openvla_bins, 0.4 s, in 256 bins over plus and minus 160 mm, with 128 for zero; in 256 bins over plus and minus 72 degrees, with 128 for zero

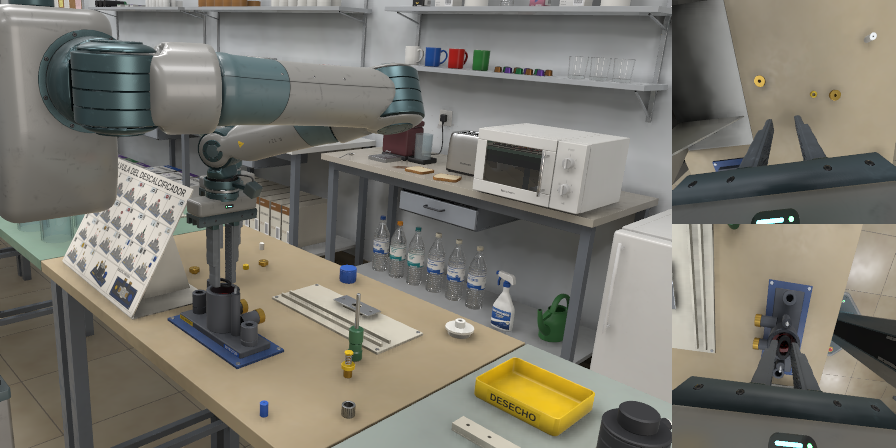R -223 106 1244, -5 96 28, -74 16 -66, 25. L -266 41 1545, -5 96 28, 73 -16 66, 39. Base. Camera 590, 5 -96 -28

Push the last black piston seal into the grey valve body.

128 132 130 128 128 128 39 128 128 128 128 128 128 79 128 128 128
